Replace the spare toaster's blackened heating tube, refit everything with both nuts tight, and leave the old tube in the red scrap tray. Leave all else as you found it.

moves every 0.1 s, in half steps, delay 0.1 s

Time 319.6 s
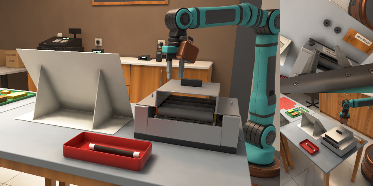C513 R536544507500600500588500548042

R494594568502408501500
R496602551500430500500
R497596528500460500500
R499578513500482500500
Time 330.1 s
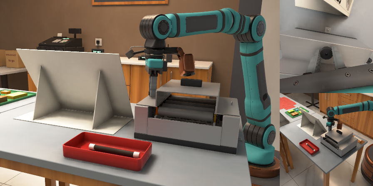C513 R512553468500600500493500600028

hold
R502496500500508500500
R502496500500544500500
R502496500500586500500
R502496500500616500500
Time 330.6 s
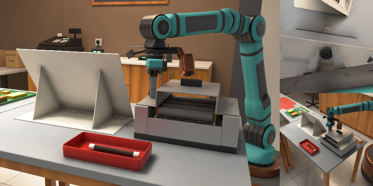C513 R512553468500600500500500600027

R502496500500624500500
R502496499498624501500
R502496499498626501500
R501496499499626501500
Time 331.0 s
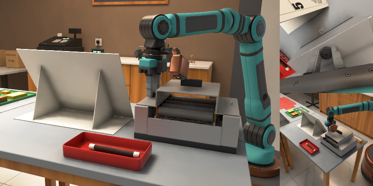C513 R512553468500600500567499574027

R501496498499626502500
R503496499499626502500
R502496500500626502500
R502496500500626502500
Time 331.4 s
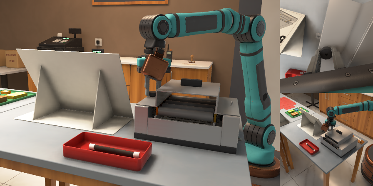C513 R512553468500600500600500505027

R500496500500618500500
R502496499500582500500
R500496500501542502512
hold
